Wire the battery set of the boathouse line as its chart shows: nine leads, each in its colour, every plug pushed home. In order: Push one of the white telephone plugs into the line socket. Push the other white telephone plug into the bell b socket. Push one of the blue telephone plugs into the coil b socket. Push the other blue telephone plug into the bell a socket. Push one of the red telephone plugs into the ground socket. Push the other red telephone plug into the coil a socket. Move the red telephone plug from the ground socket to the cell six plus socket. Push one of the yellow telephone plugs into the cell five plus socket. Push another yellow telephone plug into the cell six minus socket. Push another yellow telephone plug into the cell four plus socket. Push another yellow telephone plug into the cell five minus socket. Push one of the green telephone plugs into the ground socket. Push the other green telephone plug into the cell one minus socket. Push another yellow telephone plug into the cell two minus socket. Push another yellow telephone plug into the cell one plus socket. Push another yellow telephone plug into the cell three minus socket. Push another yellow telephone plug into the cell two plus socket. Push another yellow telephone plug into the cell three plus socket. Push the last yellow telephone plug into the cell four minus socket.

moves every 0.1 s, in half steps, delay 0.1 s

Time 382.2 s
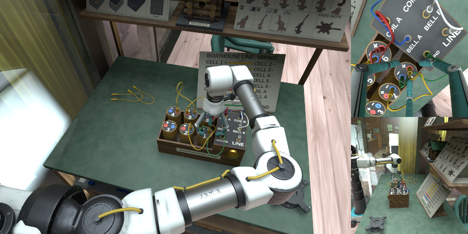C552 R531704392500600500490500400054t500467700i529517700m470517700e552629306

R497426497501500499500
R497422497503500500500i499500500
R497422497i498499500
R497422497501500499500i497499500
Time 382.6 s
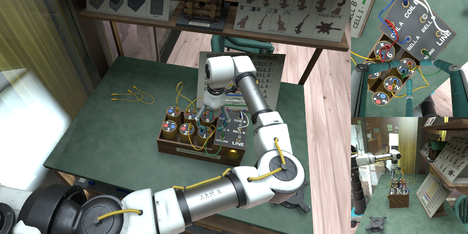C552 R531693392500600501490501400055t500468700i531518700m471516700e552626305

R497422497501500499500e499476501
R496420499503500497500e497470503
R496422499e497472503
R497422497
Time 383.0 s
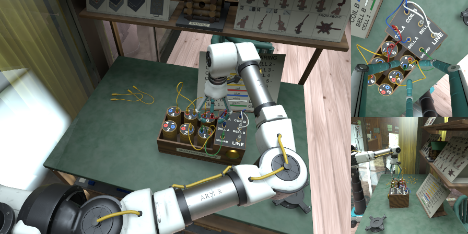C552 R531680392501600502490502401053t500468700i528517700m471516700e552622305

R497422497501500499500
R497428497
R497440497501500499500
R497460497
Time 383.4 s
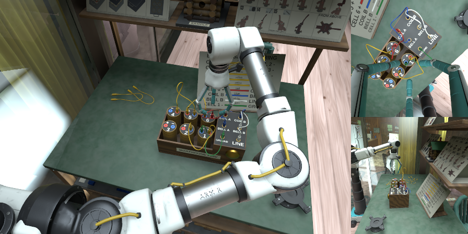C552 R531667392502600503490504401053t500468700i528517700m471516700e551618306

hold
hold
R497496497
hold
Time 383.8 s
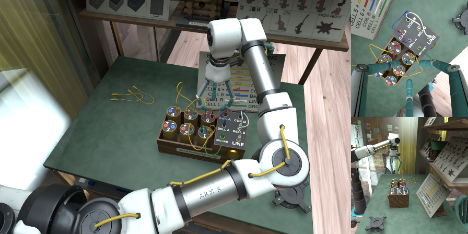C552 R531662392502600504490504401053t500468700i528517700m471516700e550617307

hold
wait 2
B501508500
B503521500
B504538500
